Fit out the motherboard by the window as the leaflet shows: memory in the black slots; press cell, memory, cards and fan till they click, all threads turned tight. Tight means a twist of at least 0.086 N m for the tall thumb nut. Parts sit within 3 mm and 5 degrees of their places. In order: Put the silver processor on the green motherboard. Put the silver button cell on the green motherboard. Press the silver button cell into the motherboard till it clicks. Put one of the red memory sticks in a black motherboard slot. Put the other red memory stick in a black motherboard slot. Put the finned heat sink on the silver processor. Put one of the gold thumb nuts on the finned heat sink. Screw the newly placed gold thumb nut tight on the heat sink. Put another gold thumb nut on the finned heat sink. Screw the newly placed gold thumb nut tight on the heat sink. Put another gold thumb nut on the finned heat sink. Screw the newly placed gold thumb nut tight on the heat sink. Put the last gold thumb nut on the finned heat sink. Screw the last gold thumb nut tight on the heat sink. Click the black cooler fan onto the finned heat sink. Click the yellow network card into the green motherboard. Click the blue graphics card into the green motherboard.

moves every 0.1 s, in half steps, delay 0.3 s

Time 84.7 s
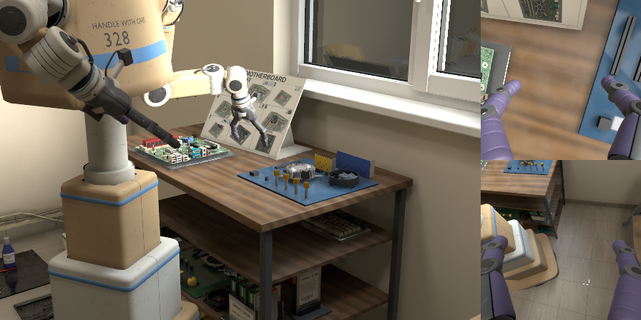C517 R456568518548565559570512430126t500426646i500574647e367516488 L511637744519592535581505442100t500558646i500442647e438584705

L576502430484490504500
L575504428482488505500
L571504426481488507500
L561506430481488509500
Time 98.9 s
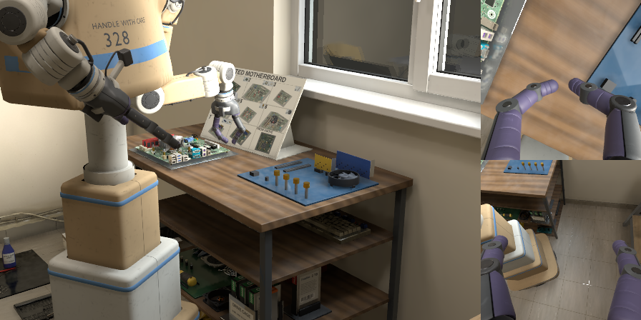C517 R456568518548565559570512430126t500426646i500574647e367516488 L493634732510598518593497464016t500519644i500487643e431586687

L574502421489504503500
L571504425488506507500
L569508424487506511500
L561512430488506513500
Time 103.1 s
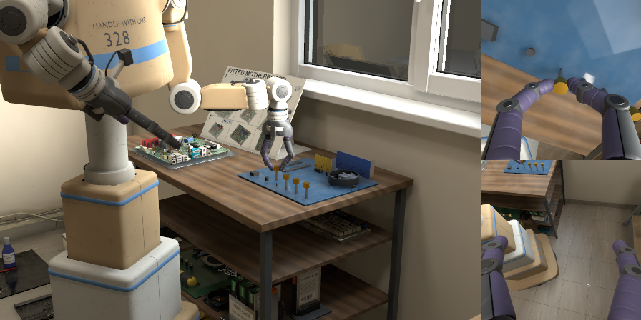C517 R456568518548565559570512430126t500426646i500574647e367515488 L525642694500600500591500458013t500515646i500485646e459587689

hold
hold
L494498513500496500500
L490496528502490499500
L483496547503482497500
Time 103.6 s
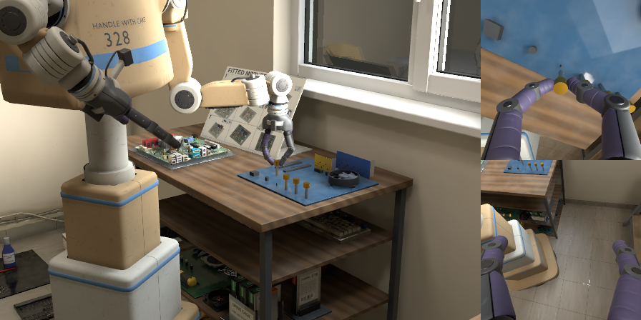C517 R456568518548565559570512430126t500426646i500574647e367515488 L525639694500600500591500458013t500515646i500485646e459587690

L476496562505476495500
L468496578505472495500
L460496590505466495500
L452496595505464495500i500510496
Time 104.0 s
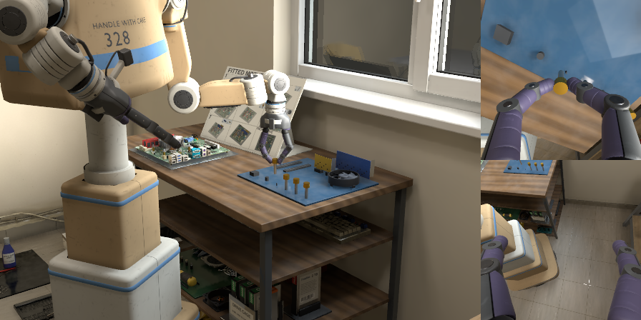C517 R456568518548565559570512430126t500426646i500574647e367515488 L523639701502600501594499467013t500515646i500485646e456587692

L451494594507464496500t500491497i500512495
L450494590507464498500t500490496i500515494
L448494587505464497500t500488495i500517493
L447494585505464497500t500487495i500519492
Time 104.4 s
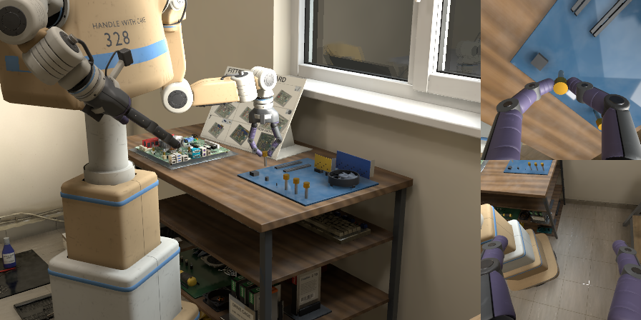C517 R456568518548565559570512430126t500426646i500574647e367515488 L516638717504600505599497488013t500515646i500485646e451587694

L448496581505464497500t500486494i500521491e490500506
L446496580506462500500t500488495i500518492e492500508
L445494576504462499500t500487494i500520491e495498511
L443494575504462499500t500488495i500518492
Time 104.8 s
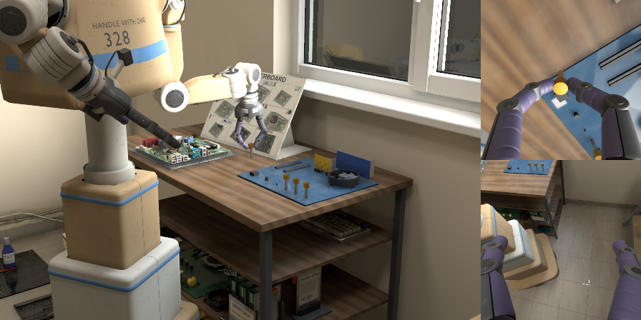C517 R456568518548565559570512430126t500426646i500574647e367515488 L504637738505599510598494517012t500514646i500486646e447587696

L444496572502464499500t500490496i500515494
L446496568502464499500t500488495i500518492
L444494567502464499500t500487494i500520491
L439494568502464499500t500486494i500521491
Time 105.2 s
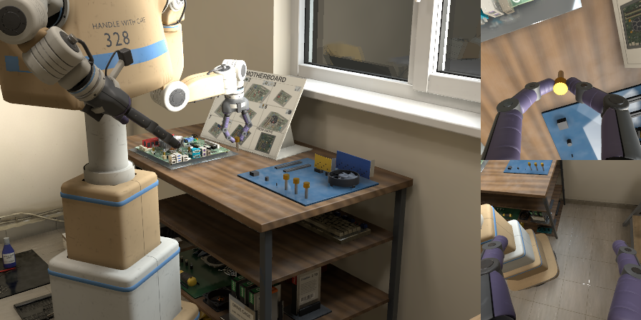C517 R456568518548565559570512430126t500426646i500574647e367516488 L492636754502599514590492543012t500514645i500486646e447587699

L437494567502462499500
L436494565501462498500
L433492566501462498500
L432494564499464498500
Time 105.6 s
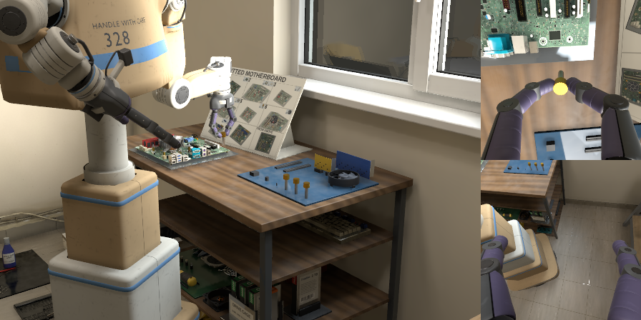C517 R456568518548565559570512430126t500426646i500574647e367516488 L480636768501599515575490565012t500514645i500486646e449586704

L429494561497464497500
L425494558494464498500
L424492557492464498500
L423492553490464497500
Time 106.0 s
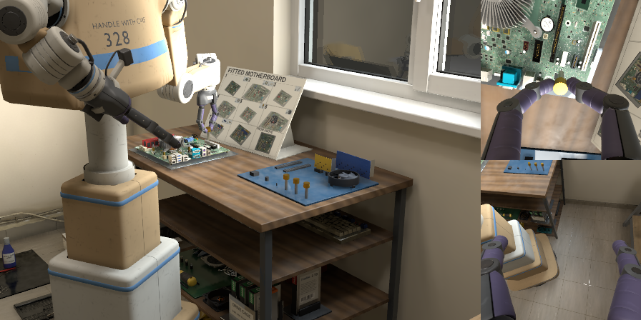C517 R456568518548565559570512430126t500426646i500574647e367516488 L468635780499599514557489581012t500514645i500486646e451583710

L424494547490466497500
L432494535488470497500
L447496525490476499500
L467508514494486500500
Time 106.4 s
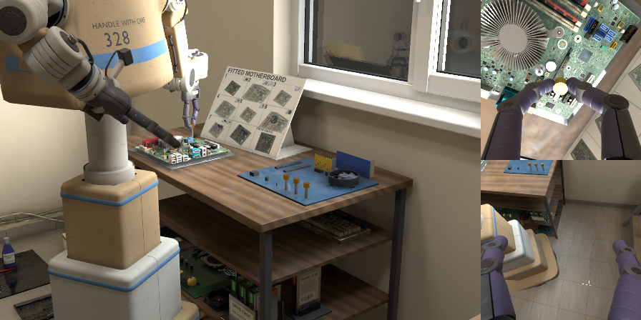C517 R456568518548565559570512430126t500426646i500574647e367516488 L450634793499600507530494595012t500514645i500486646e451575726

L486520504498494501500
L496516501
hold
L500498500500500500500t500488495i500517492
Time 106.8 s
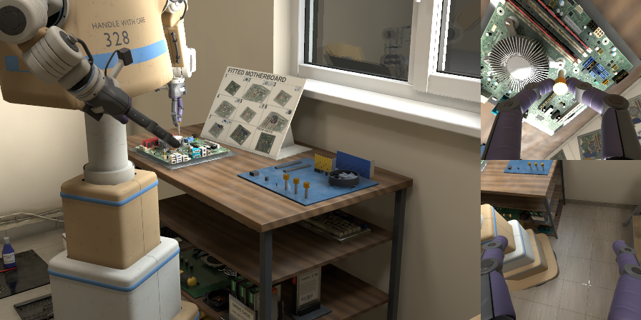C517 R456568519548565559570512430126t500426646i500574647e367516488 L441635797500600500516500599012t500514645i500486646e450569734

Lt500493497i500511496
Lt500495498i500509497
hold
Lt500494498
hold
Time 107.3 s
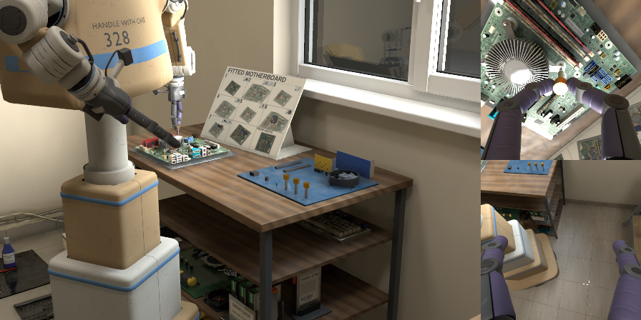C517 R456568519548565559570512430126t500426646i500574647e367516488 L441637797500600500516500599013t500515646i500485646e450569734

hold
L498504499
L498508499
L498510499
L498508499
L498506499
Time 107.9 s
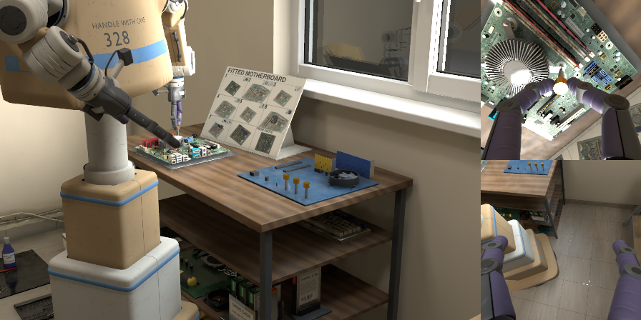C517 R456568519548565559570512430126t500426646i500574647e367516488 L441638797500600500516500599013t500515646i500485646e450569734

L500506500
hold
hold
L498500499500530500500t500491496i500512495
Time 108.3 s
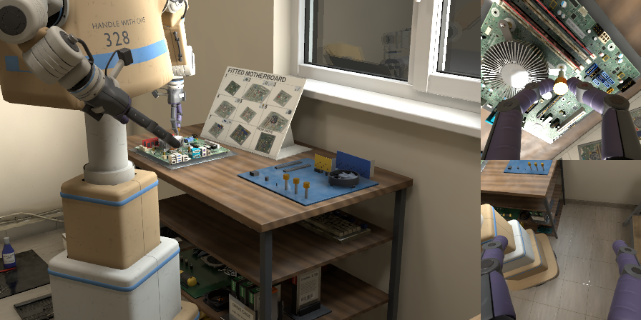C517 R456568519548565559570512430126t500426646i500574647e367516488 L441640797500600500516500599013t500515646i500485646e451569734

L500500500500562500500t500493498i500509497
L500500500500588500500t500493497i500510496
L500500500501604498500t500491497i500512496
L500500500501614498500t500490496i500514494
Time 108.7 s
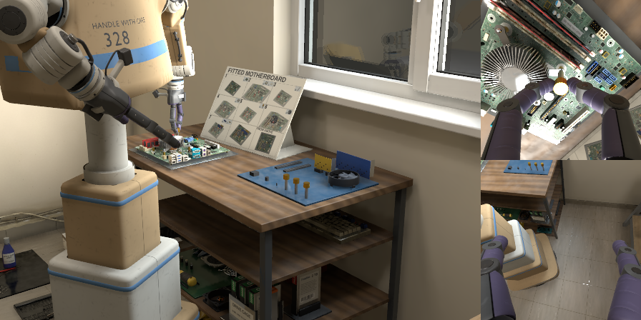C517 R456568519548565559570512430126t500426646i500574647e367516488 L441640797500600500537500593013t500515646i500486646e450570733

L500498500500612500500t500488495i500516493
L500500500500614500500t500487494i500519492
L500500500501614498500t500485494i500520491
L500498500501614498500t500486494e479500500
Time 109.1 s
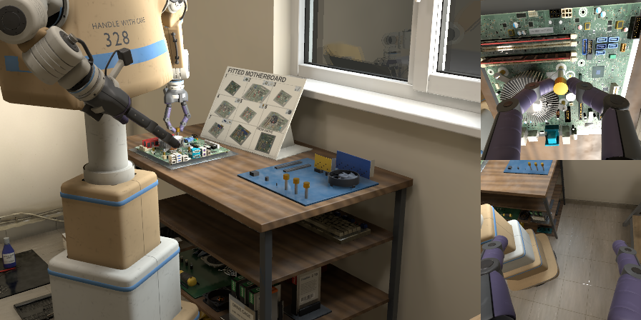C517 R456568519548565559570512430126t500426646i500574647e367516488 L441640797499600500592501540012t500515646i500486646e447571731

L500498500501614498500
L500498500501614498500
L500498500501612498500
L501498498500610500500
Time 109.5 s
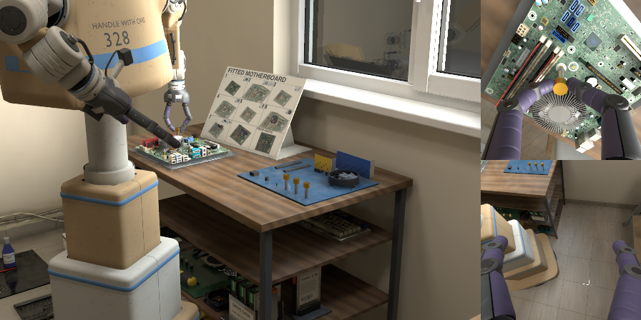C517 R456568519548565559570512430126t500426646i500574647e367516488 L441640797499600500591501460012t500514645i500486646e443571731

L500498500500614500500e476478518
L500500500498612499500
L500498500499612498500
L500498500499612498500
